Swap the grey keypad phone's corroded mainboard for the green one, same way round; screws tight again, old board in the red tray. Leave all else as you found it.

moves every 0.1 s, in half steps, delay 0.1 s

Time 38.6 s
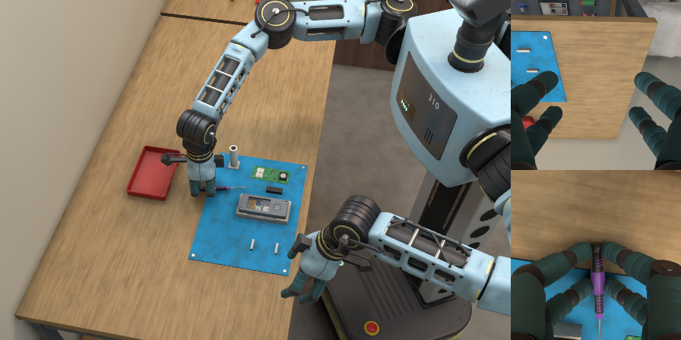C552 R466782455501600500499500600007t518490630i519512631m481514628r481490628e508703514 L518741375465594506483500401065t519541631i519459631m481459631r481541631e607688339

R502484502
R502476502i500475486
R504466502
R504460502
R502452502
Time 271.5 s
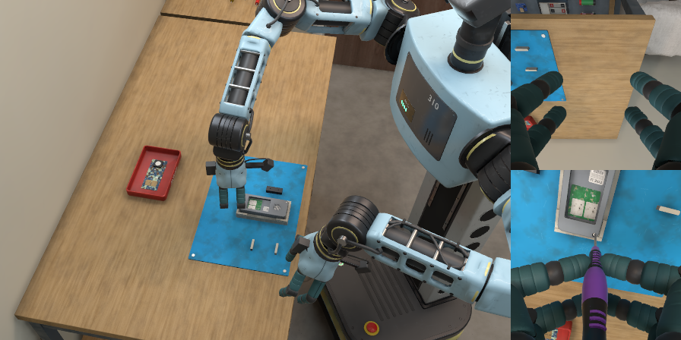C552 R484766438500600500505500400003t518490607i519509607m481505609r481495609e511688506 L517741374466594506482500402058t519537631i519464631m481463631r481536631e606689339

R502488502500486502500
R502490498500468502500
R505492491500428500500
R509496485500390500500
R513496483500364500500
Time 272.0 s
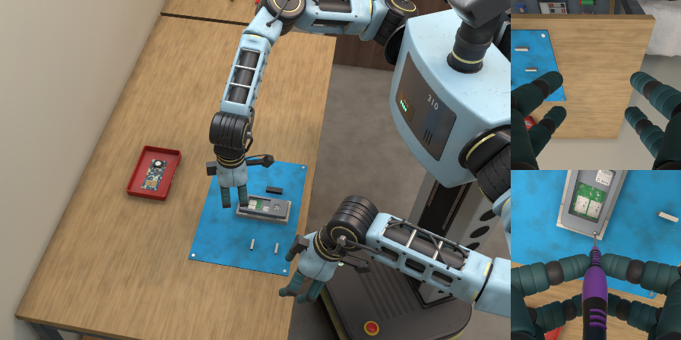C552 R485764437500600500528500404003t518490607i519509608m481505609r481495609e511688506 L517741374466594506482500402058t519537631i519464631m481463631r481536631e606689339

R517498484498352500500
R519496488498348500500
R521496492500346500500
R524496498500346500500
R524496502500346500500
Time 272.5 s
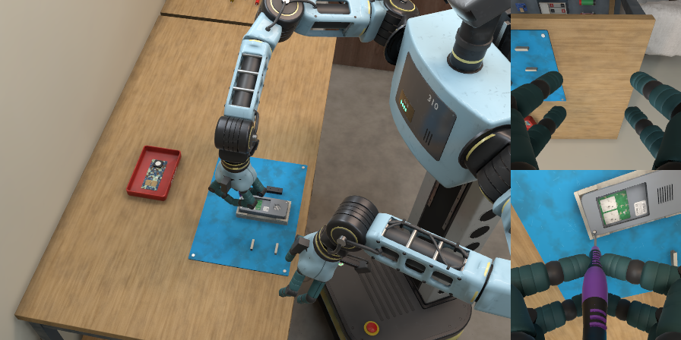C552 R488764434500600500597500475003t518490607i519509608m481505609r481495609e510691506 L517741374466594506482500402058t519537631i519464631m481463631r481536631e606689339

R525496508500346500500
R523496512500346500500e497504514
R520496516500346500500e498502518
R516498521500346500500
R514500523500346500500
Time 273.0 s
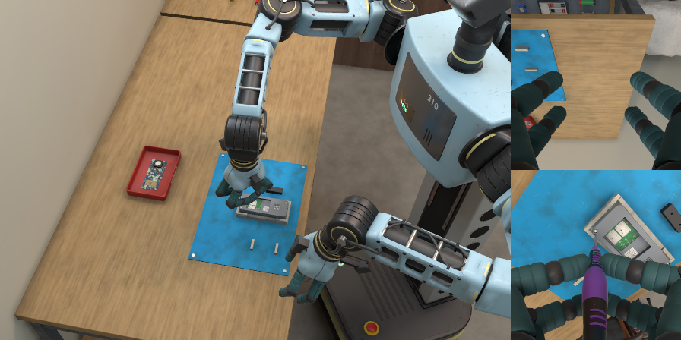C552 R492763435500600500569500573003t518490607i519509608m481505609r481495609e509692509 L517741374466594506482500402058t519537631i519464631m481463631r481536631e606689339

R508500525500346498500
R502498526500346498500
R498498526500346498500
R494500525500346500500
R488500523500346500500e497510516
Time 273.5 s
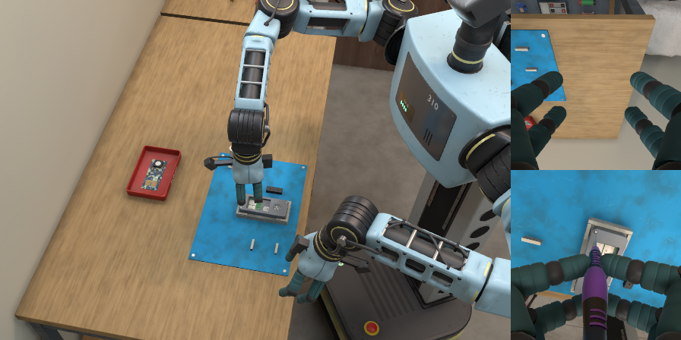C552 R493763440500600500469500595003t518490607i519509608m481505609r481495609e508695514 L517741374466594506482500402058t519537631i519464631m481463631r481536631e606689339

R484500520500346500500e499506512
R481498516500346500500
R479498512500346500500
R478498506500344500500
R478500500500344500500
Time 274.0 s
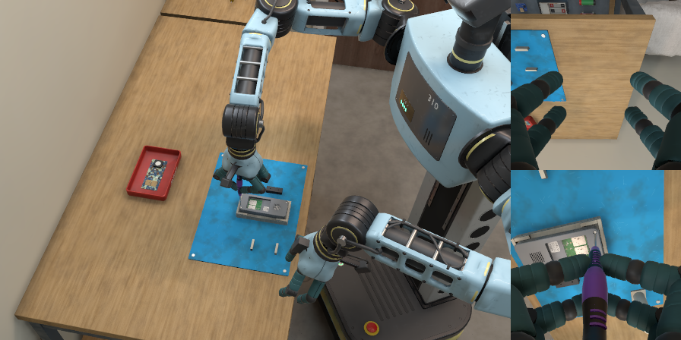C552 R489763443500600500402500518003t518490607i519509608m481505609r481495609e508697516 L517741374466594506482500402058t519537631i519464631m481463631r481536631e606689339

R478500496500344500500
R481500492500346500500
R483498489500354500500t500510493i501485486
R489498491500394500500
R495498494500440500500
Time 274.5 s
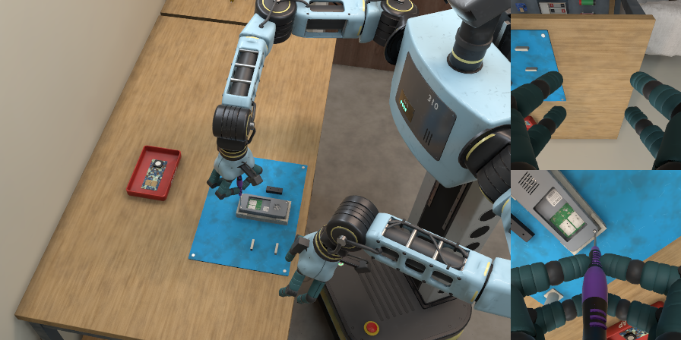C552 R485763441500600501436500424003t518490607i519509607m481505609r481495609e508699514 L517741374466594506482500402058t519537631i519464631m481463631r481536631e606689339

R500500498498476500500
hold
hold
hold
R502502504500500500500
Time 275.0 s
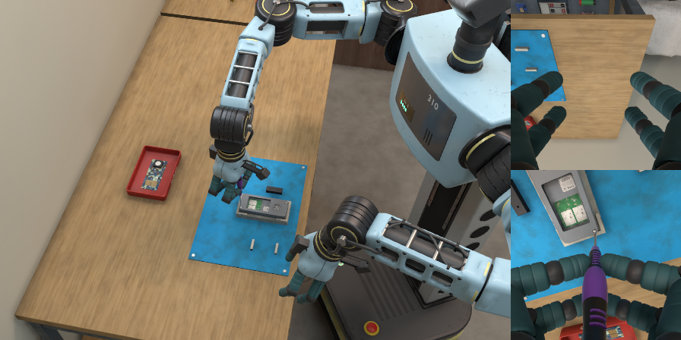C552 R485763440500600500450500413003t518490607i519509607m481505609r481495609e508700513 L517741374466594506482500402058t519537631i519464631m481463631r481536631e606689339

R502506504
R502510504
R502510502
R502508502e499498492
R502506502
